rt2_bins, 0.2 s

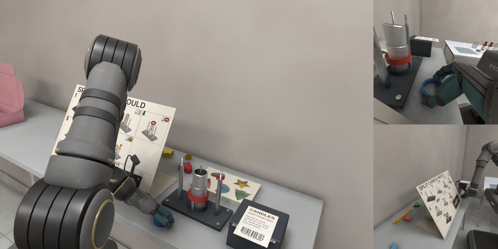R 371 -34 815, 46 -41 -79, -59 -80 8, 50, tips 13 8 104, 18 69 105, 4 71 105. Base. Camera -195 -219 1313, 91 22 -36, 26 -96 7

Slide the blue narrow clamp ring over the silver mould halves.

0 128 128 128 128 128 128 151 128 134 127 127 124 127 128 125 127 128 128 128
